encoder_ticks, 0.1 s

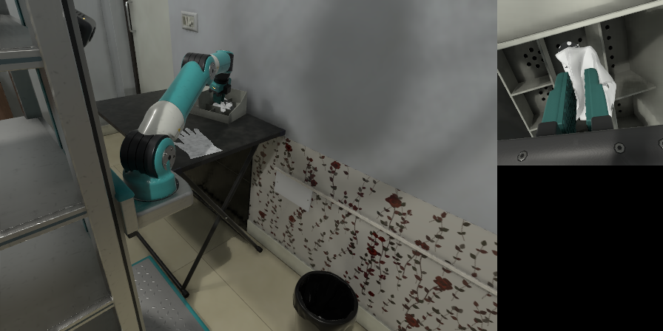R joints -32 60 44 -22 58 -53, 769 315 813, 13 32 -94, 95 25 21, 13. Torso joints 483. Camera -41 -744 1251, 60 62 -51, 74 -67 5
1684,2729,2547,1793,2709,1440,13,483

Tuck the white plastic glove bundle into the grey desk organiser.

1683,2670,2587,1809,2705,1427,13,483
